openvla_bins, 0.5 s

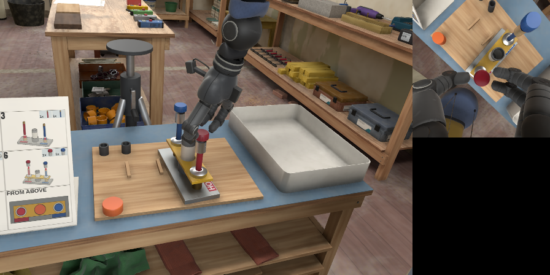R -15 -12 814, -31 73 61, 50 -42 76, 42, tips 0 -33 159, 15 32 160, -15 32 160. Camera 582, 9 -86 -50

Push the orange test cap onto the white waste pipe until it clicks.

64 130 94 124 127 123 81 128 127 128 128 129 128 128 128 128
